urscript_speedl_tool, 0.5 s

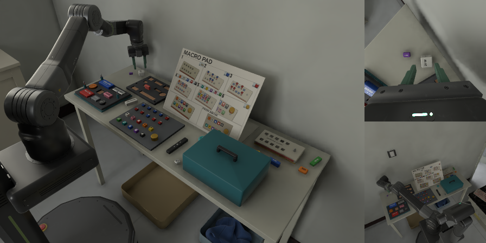R -250 701 1400, 0 100 0, 97 0 26, 48. Base. Camera 759, -1 62 78, 100 1 0

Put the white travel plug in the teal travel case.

speedl(in_tool([0.003, 0.007, 0.013, 0.00, 0.00, 0.05]), a=5)
rq_move(144)
set_base([0.000, 0.000, 0.000])
